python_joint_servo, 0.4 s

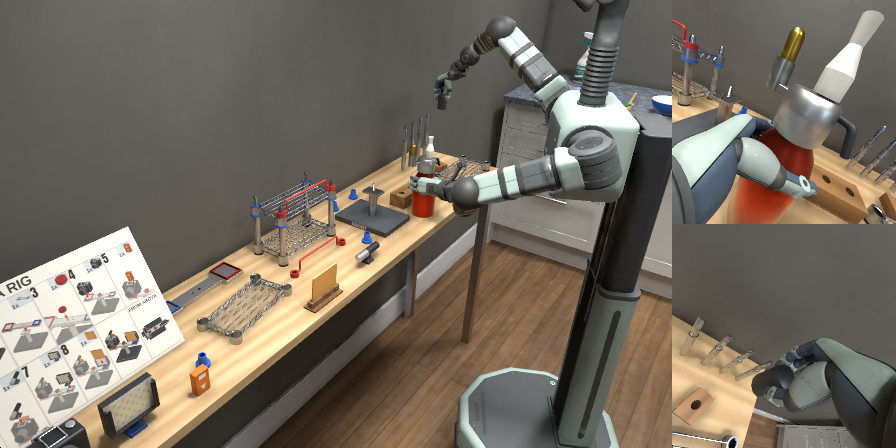R joints 135 25 -69 82 -40 -8 14, 416 -666 278, 1 -1 -100, 71 -71 2, 26, tips 13 21 104, 18 59 105, 3 60 105, -10 53 102. L joints 66 -7 57 79 -35 46 -23, 450 -267 120, 14 -95 -27, -99 -14 -1, 70, tips 13 2 105, 17 -82 106, 3 -79 107, -10 -81 104. Torso joints 837. Base. Camera 428 1490 914, 16 -86 -49, -98 -18 1
right.servo_j([2.350, 0.428, -1.201, 1.436, -0.693, -0.142, 0.252])
right.gripper.move(0.026)
right.move_thumb(0.013, 0.021, 0.104)
right.move_index(0.018, 0.059, 0.105)
right.move_middle(0.003, 0.060, 0.105)
right.move_ring(-0.010, 0.053, 0.102)
left.servo_j([1.159, -0.129, 0.991, 1.385, -0.603, 0.796, -0.406])
left.gripper.move(0.070)
left.move_thumb(0.013, 0.002, 0.105)
left.move_index(0.017, -0.082, 0.106)
left.move_middle(0.003, -0.079, 0.107)
left.move_ring(-0.010, -0.081, 0.104)
torso.move(0.837)
base.move(0.000, 0.000, 0.000)

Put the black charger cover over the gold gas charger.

right.servo_j([2.482, 0.269, -1.262, 1.583, -0.909, -0.201, 0.024])
right.gripper.move(0.011)
right.move_thumb(0.016, 0.049, 0.093)
right.move_index(0.017, 0.040, 0.099)
right.move_middle(0.004, 0.048, 0.101)
left.servo_j([1.158, -0.129, 0.991, 1.382, -0.603, 0.794, -0.405])
left.gripper.move(0.054)
left.move_thumb(0.012, -0.034, 0.104)
left.move_index(0.017, -0.068, 0.108)
left.move_middle(0.004, -0.064, 0.105)
left.move_ring(-0.010, -0.072, 0.105)
